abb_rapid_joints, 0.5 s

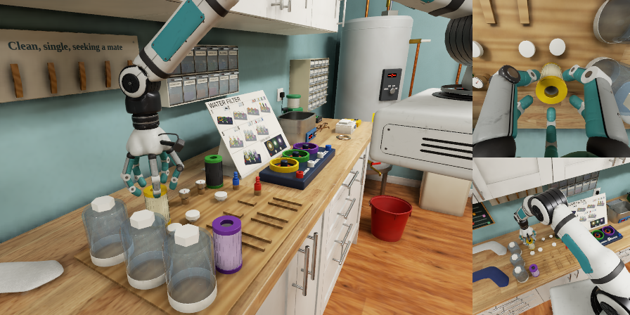R joints -29 57 74 0 49 -18, 629 320 119, 0 0 -100, 68 74 0, 70, tips 0 -43 147, 41 -13 147, 25 35 147, -25 35 147, -41 -13 147. Torso joints 889. Base. Camera 23 648 416, 66 -68 -33, -72 -69 -3
MoveAbsJ [-29.3,57.0,73.6,-0.1,49.3,-18.0], vmax, fine, tool0;
g_MoveTo 69.9;
Set_thumb [0.0,-42.9,147.0];
Set_index [40.9,-12.8,146.6];
Set_middle [25.0,34.9,147.0];
Set_ring [-25.3,34.8,146.8];
Set_little [-41.1,-13.1,146.8];
Set_torso [889.4];
Set_base [0.0,0.0,0.0];

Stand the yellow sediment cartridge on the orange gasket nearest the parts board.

MoveAbsJ [-29.3,58.7,73.0,-0.1,48.1,-18.0], vmax, fine, tool0;
g_MoveTo 64.9;
Set_thumb [0.0,-38.9,147.0];
Set_index [37.9,-11.8,146.6];
Set_middle [23.0,30.9,147.0];
Set_ring [-23.3,31.8,146.8];
Set_little [-37.1,-12.1,146.8];
